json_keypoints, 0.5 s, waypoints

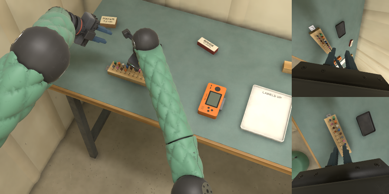R 980 58 125, 20 25 -95, 97 -21 15, 15. L 1004 199 199, 50 -51 -70, 61 -37 70, 30. Camera 231 -315 1206, 49 23 -84, 39 -92 -3
{"right": {"points": [955.5, 28.4, 238.4, 963.0, 62.1, 122.1, 997.2, 54.8, 127.5]}, "left": {"points": [943.7, 260.1, 283.4, 1019.3, 190.0, 217.0, 988.7, 208.3, 181.8]}}

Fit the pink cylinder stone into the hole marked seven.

{"right": {"points": [946.0, 25.3, 240.9, 935.3, 64.7, 121.2, 1012.2, 48.0, 135.5]}, "left": {"points": [944.4, 259.6, 283.0, 1019.9, 189.8, 216.2, 989.3, 208.5, 181.1]}}
